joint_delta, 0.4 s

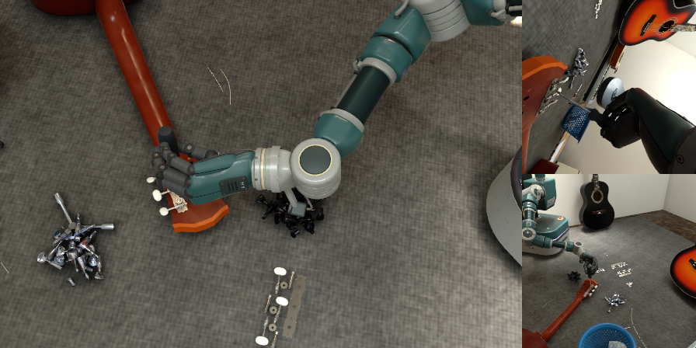R joints 25 52 -42 85 152 60 -163, 600 -494 172, 18 -95 -25, 98 19 1, 18, tips 13 28 124, 22 62 125, 3 62 125, -12 62 122, -28 58 109. Torso joints 8. Camera 823 -87 1004, -34 -33 -88, -80 60 8

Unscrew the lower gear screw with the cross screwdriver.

R495486501485458506536485t501542479i498478491m501487494r501494498l500500501
